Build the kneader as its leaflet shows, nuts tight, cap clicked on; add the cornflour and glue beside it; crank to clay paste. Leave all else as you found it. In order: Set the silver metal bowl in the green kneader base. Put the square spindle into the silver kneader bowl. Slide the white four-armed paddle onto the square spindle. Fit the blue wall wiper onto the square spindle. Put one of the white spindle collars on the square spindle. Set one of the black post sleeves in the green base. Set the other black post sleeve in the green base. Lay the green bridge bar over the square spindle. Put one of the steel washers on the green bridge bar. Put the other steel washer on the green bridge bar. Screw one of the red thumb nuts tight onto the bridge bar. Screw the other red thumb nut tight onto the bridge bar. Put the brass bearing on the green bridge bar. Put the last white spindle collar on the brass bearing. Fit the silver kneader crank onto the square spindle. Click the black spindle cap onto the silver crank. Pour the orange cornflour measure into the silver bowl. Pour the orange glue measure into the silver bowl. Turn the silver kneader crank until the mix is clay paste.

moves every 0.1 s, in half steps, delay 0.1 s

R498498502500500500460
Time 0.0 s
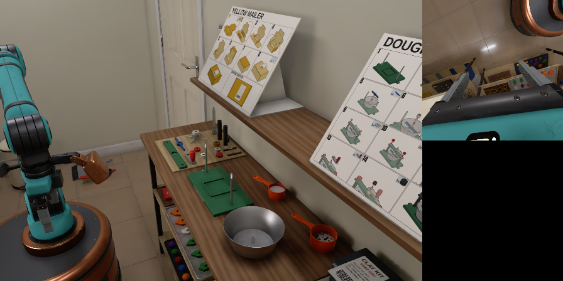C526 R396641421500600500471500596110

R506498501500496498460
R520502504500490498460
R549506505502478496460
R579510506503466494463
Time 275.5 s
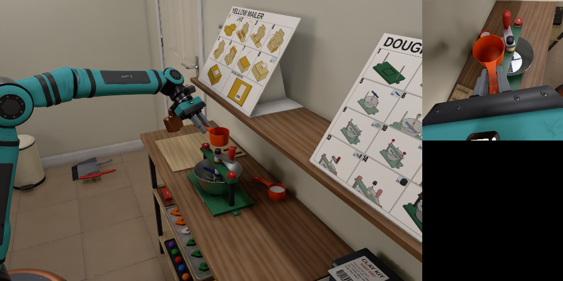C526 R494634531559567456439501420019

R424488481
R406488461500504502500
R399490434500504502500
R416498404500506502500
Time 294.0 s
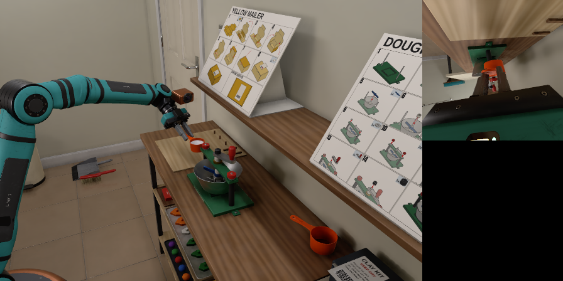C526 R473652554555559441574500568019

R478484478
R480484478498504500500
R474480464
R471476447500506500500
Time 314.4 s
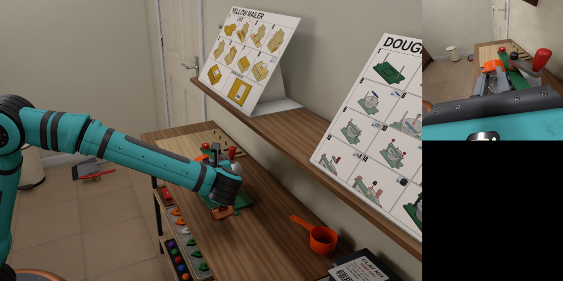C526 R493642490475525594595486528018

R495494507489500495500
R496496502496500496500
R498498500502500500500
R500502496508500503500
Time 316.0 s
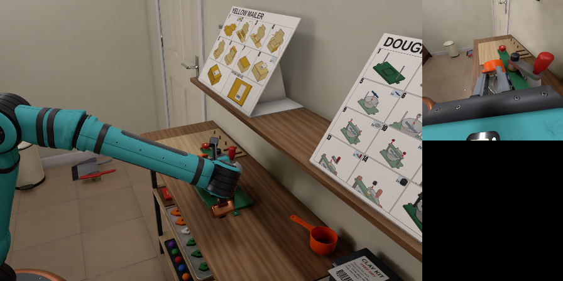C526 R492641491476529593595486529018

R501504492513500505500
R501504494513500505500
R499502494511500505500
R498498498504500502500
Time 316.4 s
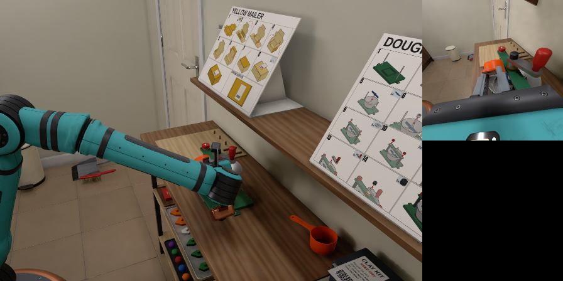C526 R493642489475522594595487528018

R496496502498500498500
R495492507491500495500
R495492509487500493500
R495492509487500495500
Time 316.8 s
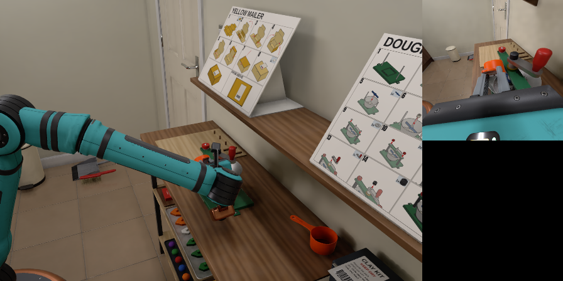C526 R492642490476525594595486528018

R495492507489500495500
R496496504496500498500
R500498500502500500500
R502502496508500503500
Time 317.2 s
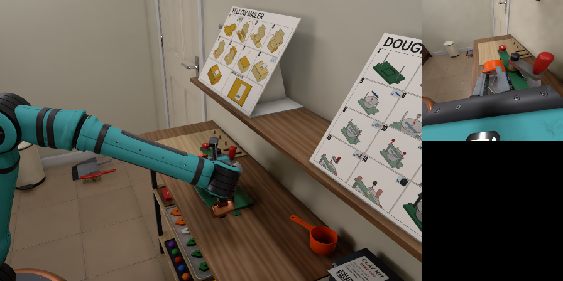C526 R492641491476529593595485529018

R501504494513500505500
R501504494513500507500
R499502494511500505500
R498498498504500502500
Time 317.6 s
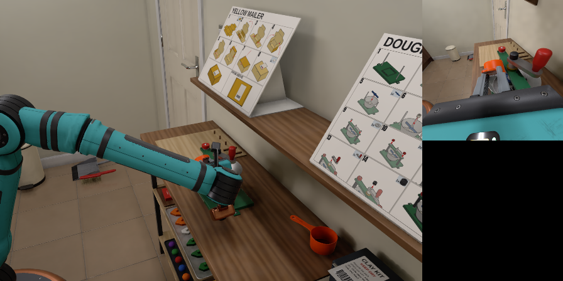C526 R493642490475522594595487528018

R496496502498500498500
R495492507492500497500
R495492509487500495500
R495492509487500493500
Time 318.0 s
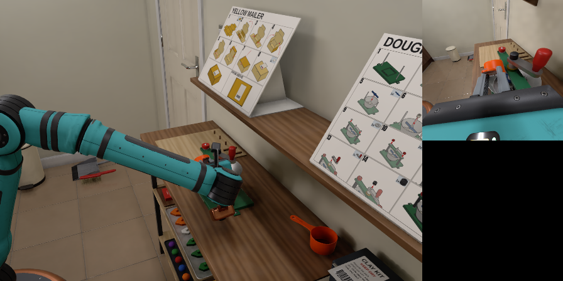C526 R492642490475525594595486528018

R495492507489500495500
R496496502496500498500
R500498500502500502500
R502502496508500503500
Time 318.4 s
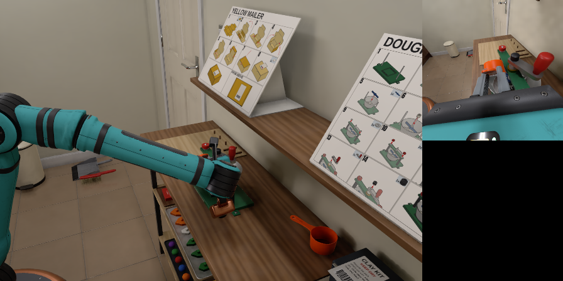C526 R492641491476528593595486529018

R501504494513500505500
R499504494513500505500
R499502494510500503500
R498498498
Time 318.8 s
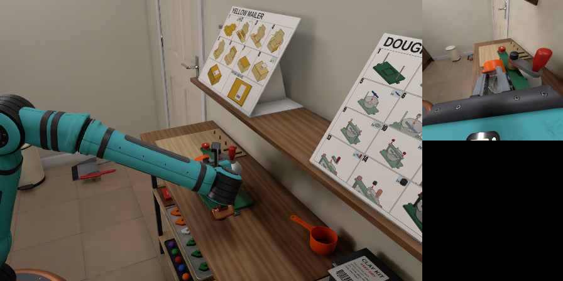C526 R493642490475522594595487528018

R498496502498500498500
R495494507492500497500
R495492509485500495500
R495492509485500495500
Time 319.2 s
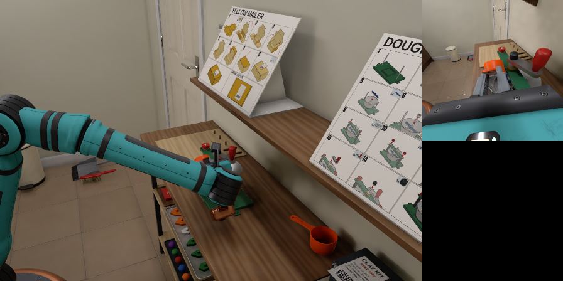C526 R492642490475525594595486528018

R495492507489500495500
R496496504496500498500
R498498500502500500500
R502502496508500503500
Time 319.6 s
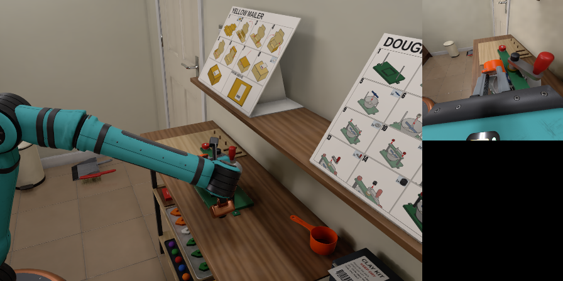C526 R492642491476529593595486529018

R501504492515500505500
R501504494515500505500
R499502494511500505500
R498498498504500502500
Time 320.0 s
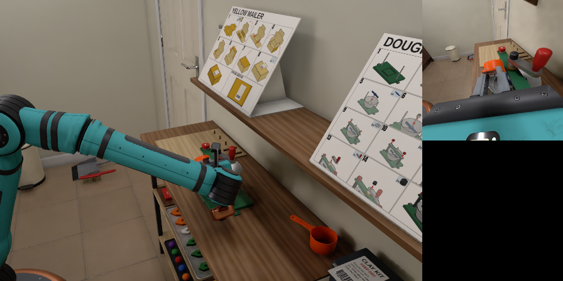C526 R493643490475521594595486528018

R496496502498500498500
R497492506491500495500
R495490509487500495500
R495492509485500495500
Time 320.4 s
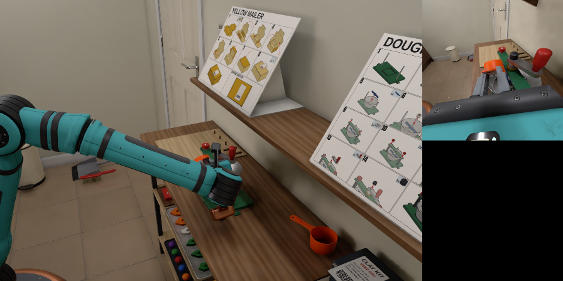C526 R493642490476525594595486528018

R495494507489500495500
R496496504496500498500
R500498500502500500500
hold
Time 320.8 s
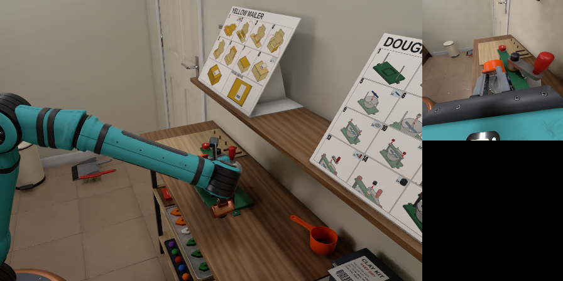C526 R492642491476529593595486529018

hold
hold
hold
hold
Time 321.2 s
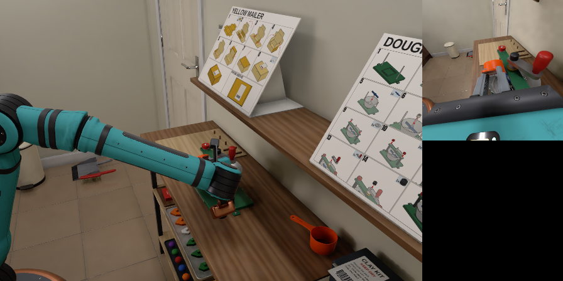C526 R492642490476528593595486529018

hold
hold
hold
R498500498506500501500
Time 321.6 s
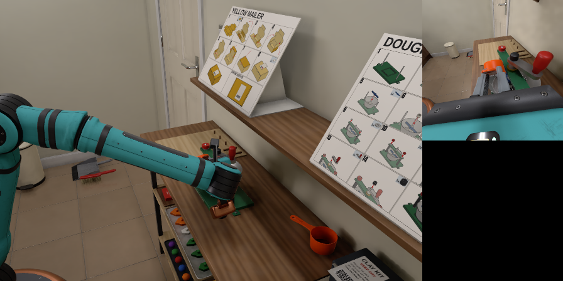C526 R492642490476528593595486529018

R500502496511500505500
R499504494513500505500
R499502494511500505500
R498498498504500502500
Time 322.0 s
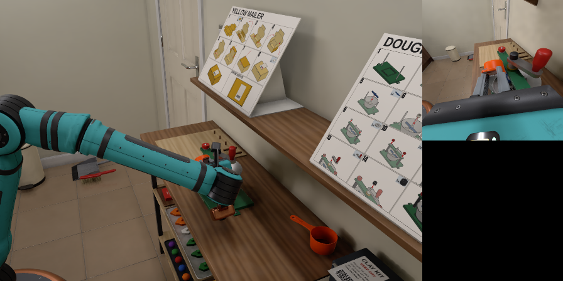C526 R493642490475521594595486528018

R496496502498500500500
R497494506492500497500
R495492509487500493500
R495492509485500493500
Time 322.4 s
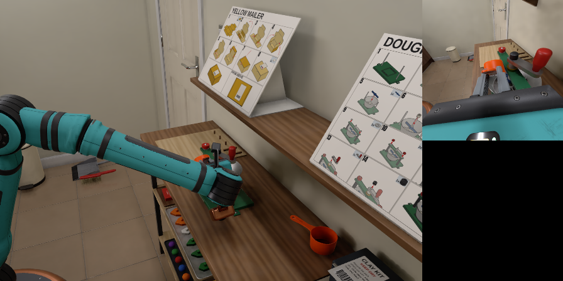C526 R493642490475524594595486528018

R495492507489500495500
hold
R500498500502500502500
R502502496508500503500
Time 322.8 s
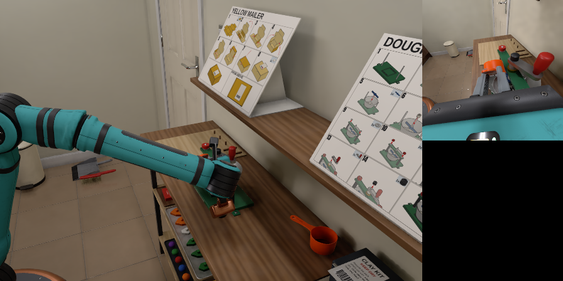C526 R492641491476529593595486529018

R501504492513500505500
R501504492515500505500
R499502494511500505500
R498498500504500502500
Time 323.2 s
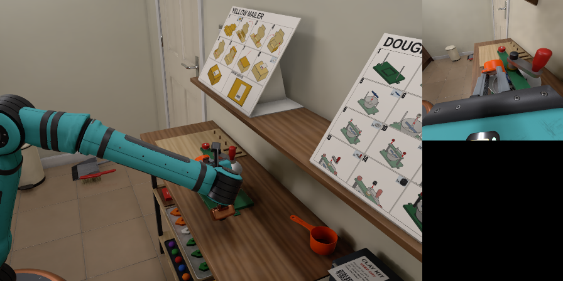C526 R493642490475521594595486528018

R496496502498500498500
R495492507491500495500
R495492509487500495500
R495492509485500495500
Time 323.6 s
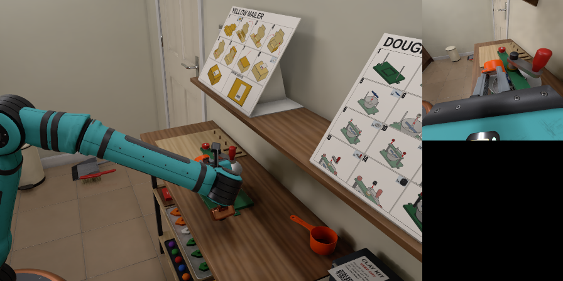C526 R493642490476525594595486528018

R495494507489500495500
R496496502496500498500
R500498500502500500500
R502502496508500503500
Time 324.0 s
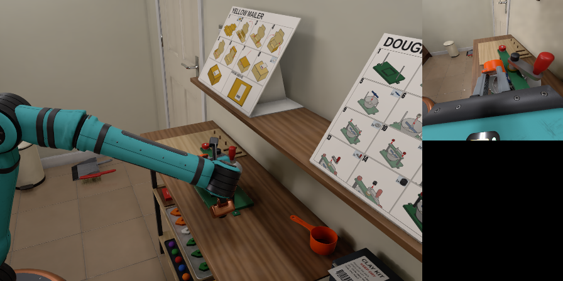C526 R492642491476529593595486529018

R501504494513500505500
R501504494515500505500
R500502496511500505500
R498498498504500502500
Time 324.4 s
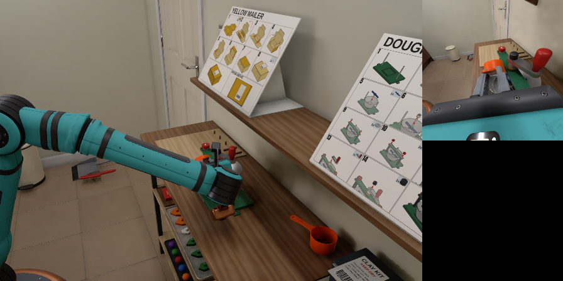C526 R493643490475521594595486528018

R496496502498500500500
R494492505492500497500
R495492509487500495500
R495492509485500493500
